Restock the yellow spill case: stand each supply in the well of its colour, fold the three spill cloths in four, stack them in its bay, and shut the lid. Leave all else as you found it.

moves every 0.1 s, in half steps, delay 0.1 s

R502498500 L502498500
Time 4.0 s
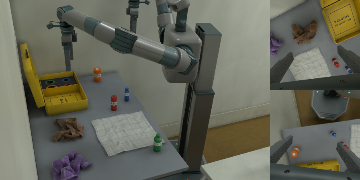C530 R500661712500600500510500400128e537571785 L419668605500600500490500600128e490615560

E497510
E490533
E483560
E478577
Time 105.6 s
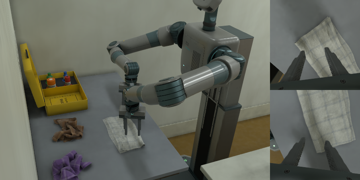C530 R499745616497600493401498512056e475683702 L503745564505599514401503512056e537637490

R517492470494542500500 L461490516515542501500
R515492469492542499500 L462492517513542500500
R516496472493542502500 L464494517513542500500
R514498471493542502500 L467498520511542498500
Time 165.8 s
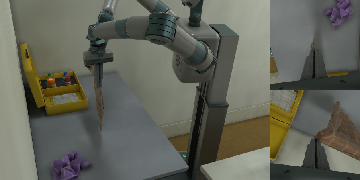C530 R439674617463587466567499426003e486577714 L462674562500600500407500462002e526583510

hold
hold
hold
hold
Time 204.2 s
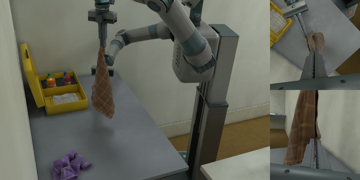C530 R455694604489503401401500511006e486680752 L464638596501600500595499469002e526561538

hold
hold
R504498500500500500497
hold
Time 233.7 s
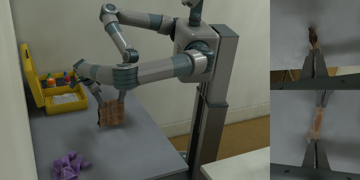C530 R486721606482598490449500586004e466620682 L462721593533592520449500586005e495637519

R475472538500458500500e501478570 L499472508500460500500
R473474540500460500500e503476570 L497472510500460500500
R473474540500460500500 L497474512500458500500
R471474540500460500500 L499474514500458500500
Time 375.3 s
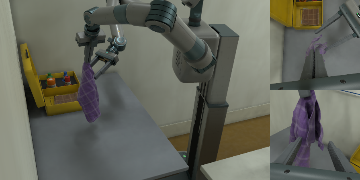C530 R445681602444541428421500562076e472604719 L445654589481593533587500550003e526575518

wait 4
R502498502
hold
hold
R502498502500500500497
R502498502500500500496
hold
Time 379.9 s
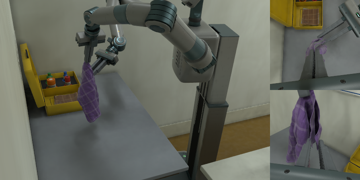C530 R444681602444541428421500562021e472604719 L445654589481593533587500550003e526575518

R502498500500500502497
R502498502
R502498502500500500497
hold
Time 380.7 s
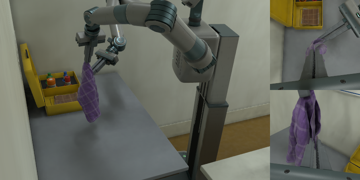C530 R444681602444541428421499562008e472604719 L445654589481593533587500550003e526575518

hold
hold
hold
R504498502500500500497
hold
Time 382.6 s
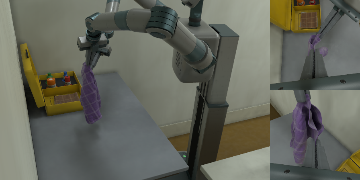C530 R442680607469566432408497540003e485578713 L446658589480590539589500546003e527579513

R499488516527476488500e526462446 L506512502506504502500
R499490520529476490500e515478455 L506512504506504504500
R498490522529476492500e507488462 L506510504506504504500
R497490520528476496500e505492464 L508512505506504502500
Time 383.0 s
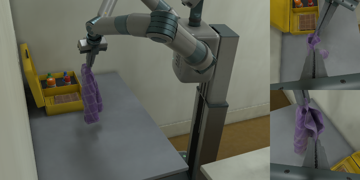C530 R442678609483578440403498526003e491570704 L447660589480588543590499544003e527582510

R499490518528476500500e500496466 L508512505506504502500
R499490516528474502500e498502468 L506512504506504502500
R499488514528474502500e494506471 L506510502504504502500
R497488514528474502500e490512473 L506512502504504502500
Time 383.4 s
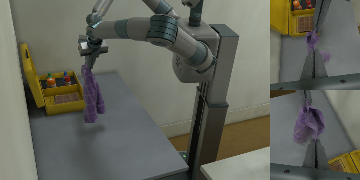C530 R441677612491587451401497512003e492568699 L448663590479586546591500542003e527585508

R497488516528474502500e486514477 L506512504504504502500
R497488516528474502500e484518479 L506514504506504502500
R497488516528474502500e482520479 L506512504506504502500
R497488514528474502500e480524476 L508512505506504502500
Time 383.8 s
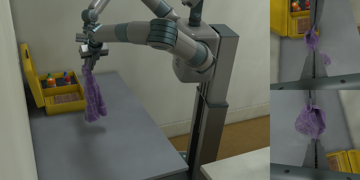C530 R440675614497594465400495496003e491569695 L448665590479585549592500540003e527587506

R499486514528474502500e480526476 L508510505506504502500
R499486516528474502500e478528476 L508512505506504502500
R497486516528474504500e478528474 L506512504506504502500
R495486516528474504500e478530472 L506512504504504502500
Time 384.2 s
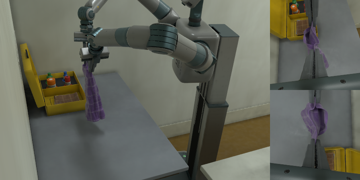C530 R439673616500598480402496480003e489572692 L449667590479583552593499537003e527591503

R495488516528476502500e478530470 L506512504504504502500
R497488514524480502500e480528474 L506510504504504502500
R499490512518484501500e483524481
L504502502
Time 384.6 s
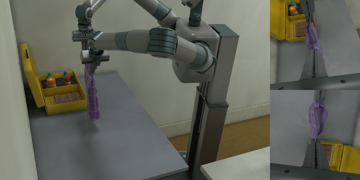C530 R438671618500600495406498466003e486576688 L449670590480581555594500535003e527593501

hold
R502496504502498500500
hold
R502498502 L502498502
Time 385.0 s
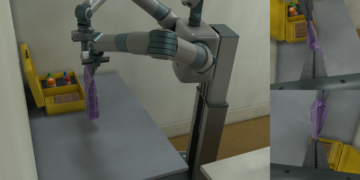C530 R438670619500600500407499462003e485577687 L450670590480581555594500535003e527594501

hold
hold
hold
hold
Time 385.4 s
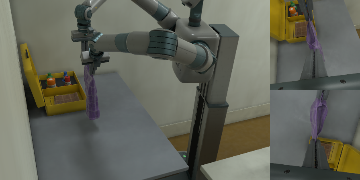C530 R438670619500600500407500462003e485577687 L450670590480581555594500535003e527594501

hold
L502498504
R504498504
hold
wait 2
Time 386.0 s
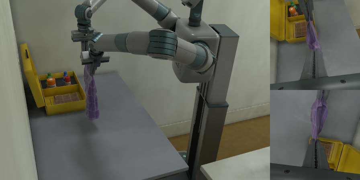C530 R438670619500600500407500462003e485577687 L449670591480581555594500535003e527594501

hold
R493494514e485516513 L493492514500502500500
R482488527e478526528 L484488527
R469482542 L471482542
R460478551 L462480553498502500500
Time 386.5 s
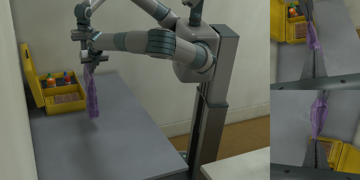C530 R436669621500600500407500462003e484578689 L448669592480581556594500534003e526594502

R458476557e483524539 L458476557498504500500
R460476557e479530541 L458476557
R460478557 L460478557
R458482559 L458480559498502500500
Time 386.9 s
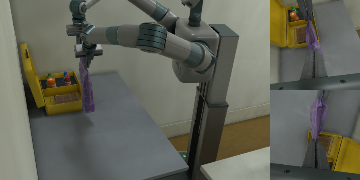C530 R429666630500600500407500462003e481582696 L441666601482581555595499532003e518592510

R457486561500500502500 L459486561498504502500
R459490563 L459488561496504502500
R459492563500500504500 L459492563
R459494563 L459494563496502504500
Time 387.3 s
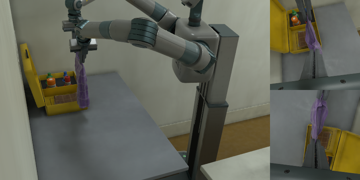C530 R422664639499600500407499462003e480584702 L433664611483582554595500530003e510591519

R459496563498500504500 L459498563
R459498563 L459498561498502504500
R461498563498500504500 L459498561498502504500
R461498563 L461498561498504504500
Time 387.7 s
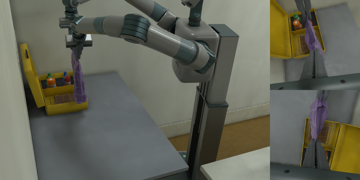C530 R415663650498600499407497462003e479587709 L426664621482583553596502529003e503591530

R461498561500500504500e486532527 L461498561
R461498561 L461498561496504502500
R459498561500500504500 L461498563496502502500
R459498563 L461498563496502504500
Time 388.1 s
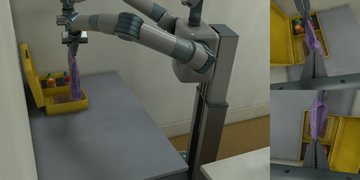C530 R408664660496600498407496462003e478590715 L419664631483584552596503527003e497592541

R459498561500500504500 L461498563498502504500
R461498561500500504500 L461498561498502504500
R464504560500500504500 L462504559498502504500
R466512558500500504500 L464510556496502504500
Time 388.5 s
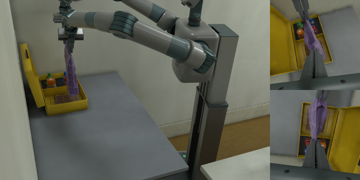C530 R400664670495600497407494463003e477594719 L412664642482585550597505526003e491595553

R473528546 L473528546
R484546533 L484546533
R499562518 L497560518
R511566511 L511568509
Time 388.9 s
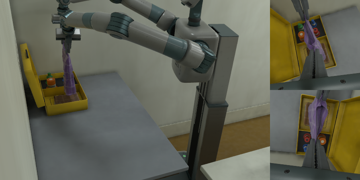C530 R396669678493600497408493463003e475598722 L407669650482585549597507525003e487599564

R525564508e498518524 L525566508
R535558511e504514532 L535560511
R537546511e504516532 L537546511500502500500
R531534510e502520528 L531532508
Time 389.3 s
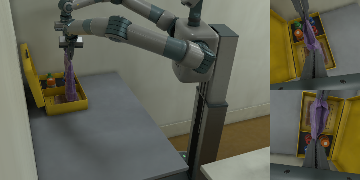C530 R399680680493600498408493463003e476601727 L411680652481585549597507525003e486602563

R522518506 L520518505
R510508501
L506502498
hold
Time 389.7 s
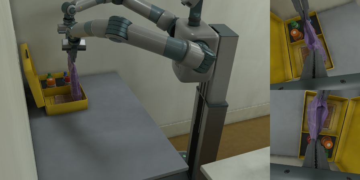C530 R402684681493600497408492463003e477602732 L413684653482585549597507524003e486603563

hold
hold
hold
hold
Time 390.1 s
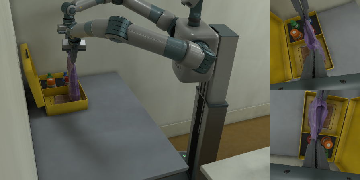C530 R402684681493600497408493463003e477602732 L414684653482585549597507524003e486603562

hold
R502496494 L502498494
hold
hold
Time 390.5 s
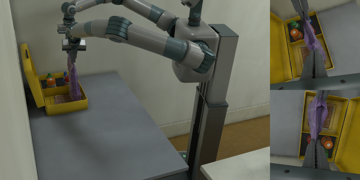C530 R402684681493600497408493463003e476602732 L414684653482585549597507524003e486603563

R504498496
hold
hold
hold
hold
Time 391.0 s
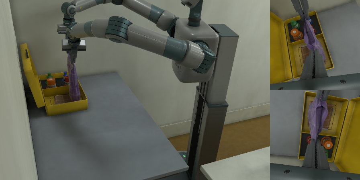C530 R402684681493600497408493463003e476602731 L414684652482585549597507524003e486603562

hold
R514502503 L514502501
R526508506 L526508504502500498500
R537518509500500498500 L535518509
R537524509 L537524509
R518530501500498500500 L518530501498500502500
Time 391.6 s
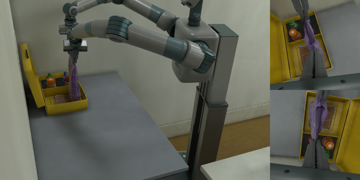C530 R405685681493600497408493463003e478602734 L416685653482585550597506524003e486602561

R492532493500498504500 L493532491498500504500
R469530484498500506500 L469530484498500506500
R455524479498500506500 L457526479
R450518476498500506500 L452520476498500506500
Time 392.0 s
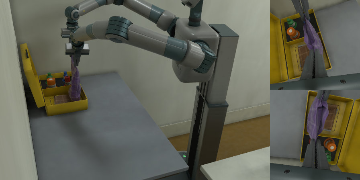C530 R405690681492600497408492462003e477605735 L417690653481585549597507524003e486604562

R450514476500500506500 L450514476498500506500
R449514478499500508500 L450514476497500508500
R452516476497500508500 L452516476497500508500
R451520478497500508500 L452522476497498508500
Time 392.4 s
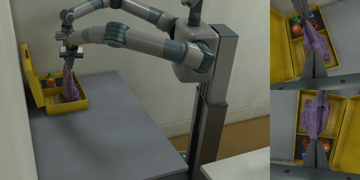C530 R396694678490599496408489462003e473609729 L408694649479585548597510524003e483610563

R453526479497500508500 L453526479495498508500
R455530481497500510500 L457532479495498508500
R459536481497500510500 L461536481493500508500
R463538483497500510500 L465540481493500510500
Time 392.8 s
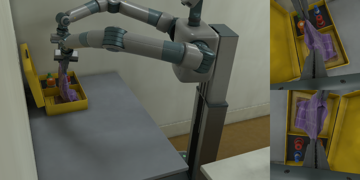C530 R388698674486599494408485463003e470614723 L400698646475585546596515524003e482615565

R467542484495500510500e484538471 L465542483491500509500
R467542484495500512500 L465542481493498510500
R467542484495500512500 L465544483493498510500
R465542483497500512500 L467542484495498510500
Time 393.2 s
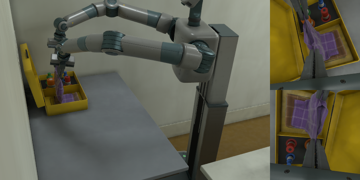C530 R382705672481598492409479463003e467620719 L393705643472586543595520523003e480621568

R465542483497500510500 L467544484495500510500
R465542483497500512500 L465542481495500512500
R467540484497500512500 L467542484495500512500
R473534486497500510500 L473534486
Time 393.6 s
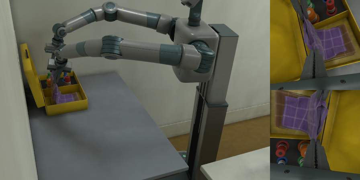C530 R375713669476596490411474463003e466626716 L387713641467585540594525523003e479628570

R481524489497500508500 L481524489497500508500
R490512493 L490512493
hold
hold
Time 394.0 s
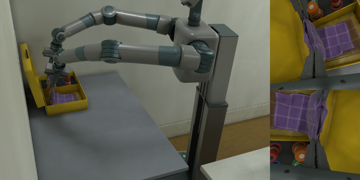C530 R371718667471595489412469464003e465630713 L383718639463585539593530522003e478633572

L504498498
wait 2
R502498498
hold
Le496530498
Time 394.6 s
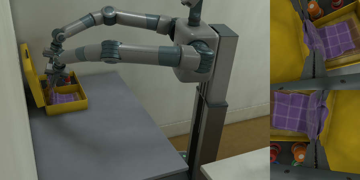C530 R371718667471595489412469464003e465631713 L382719639463584539593530522003e478633572

Le497542490
Le499550484
Le499552486
Re499512490 Le501556490
